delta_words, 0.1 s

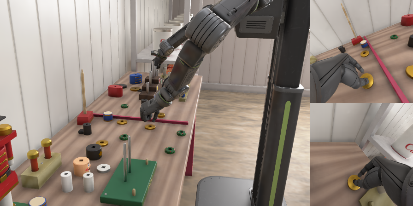R -5 472 1847, -20 98 -7, -33 0 95, 4, tips 12 27 105, 13 50 107, 5 37 61, -8 34 54, -18 33 49. L -15 472 1104, 1 94 34, 100 0 -2, 9, tips 12 -24 105, 13 -55 105, 5 -37 63, -8 -33 56, -18 -33 50. Base. Camera 507, 0 34 94, 100 -1 0

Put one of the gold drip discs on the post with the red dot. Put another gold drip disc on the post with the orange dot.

R down 3 near 1 open 35t501477499i499524499m500500501r500500501l500500501 L down 3 open 24t500518500i500483500m500500500r500500500l500500500 B500500500
